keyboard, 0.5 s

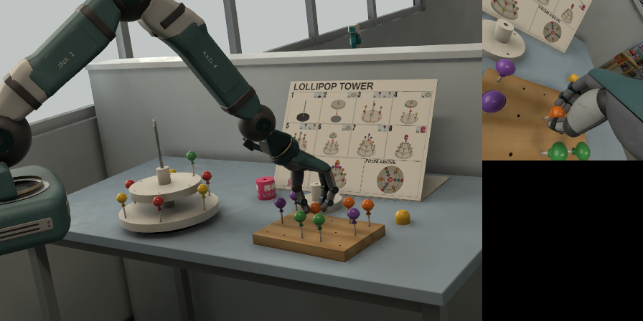R 90 518 1496, 0 100 0, 93 0 36, 20, tips 15 28 124, 21 64 125, 4 62 126. Base. Camera 598, -3 26 97, 99 13 0

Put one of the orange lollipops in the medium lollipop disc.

> a11 r49 w4 q1 x16 thumb 0 2 0 index 0 -3 0 middle 0 -3 -1
